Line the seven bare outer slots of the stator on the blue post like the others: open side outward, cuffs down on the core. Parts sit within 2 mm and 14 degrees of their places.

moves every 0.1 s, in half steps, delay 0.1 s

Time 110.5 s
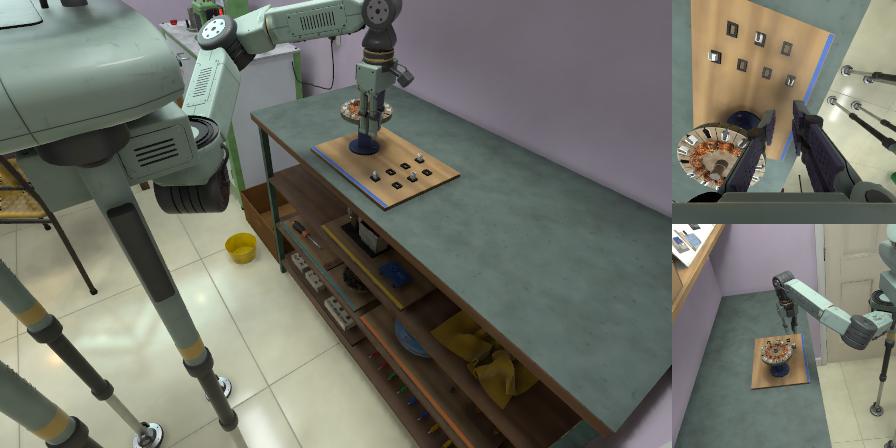C542 R526603448499600500432500427022e442564472

R511578478498530498500e508536513
R505566491500522500500e499522508
R502546498500512500500e497512505
R500528498500506498500
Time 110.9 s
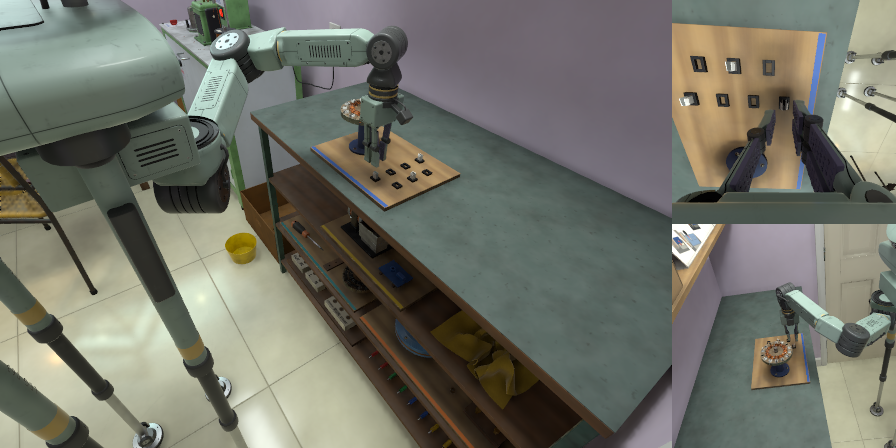C542 R528619444499600500418500442022e444570474

R500514500
R498508502500500500500
hold
hold
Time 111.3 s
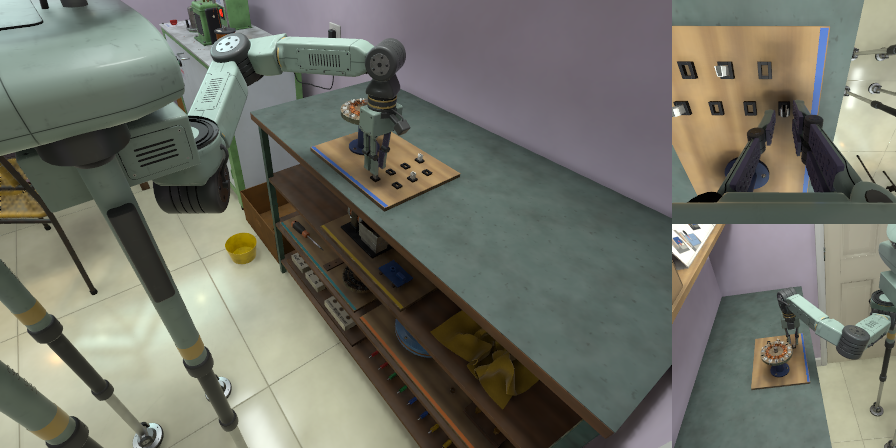C542 R528622444500600500417500444022e443571474

hold
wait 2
R500506500
R500514498
R500518498
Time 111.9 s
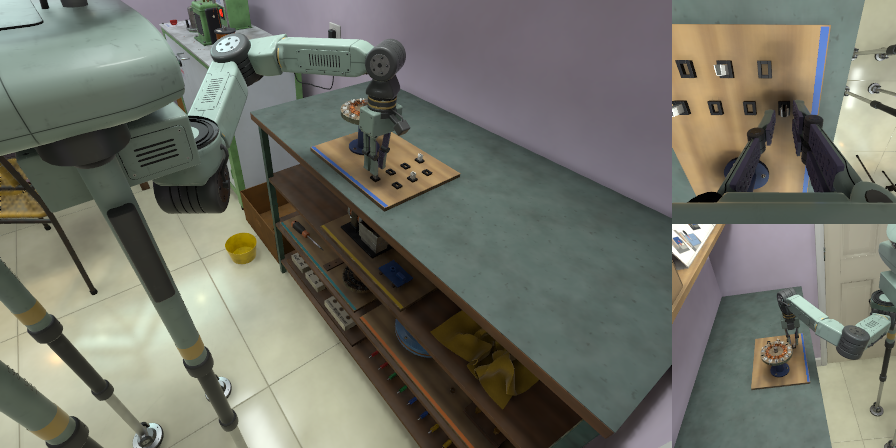C542 R528623444500600500418500443022e443572474

R502518500
R502514502
R500508500
hold
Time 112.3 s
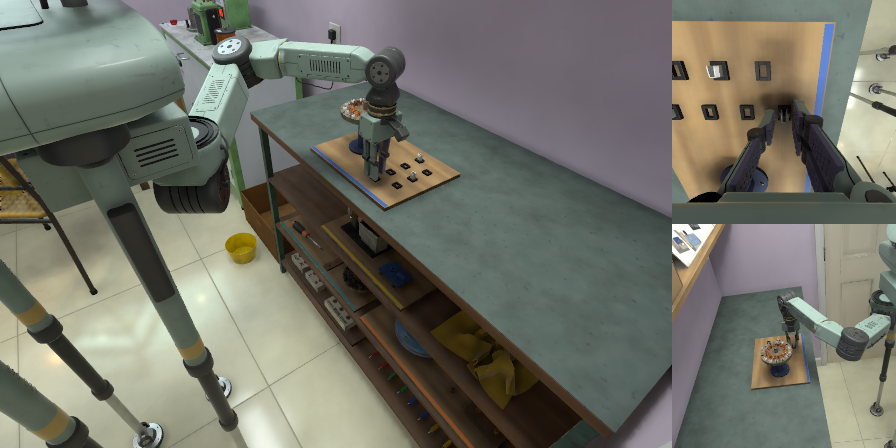C542 R528626444500600500418500443022e443573475

hold
R500500500500500500488
hold
hold
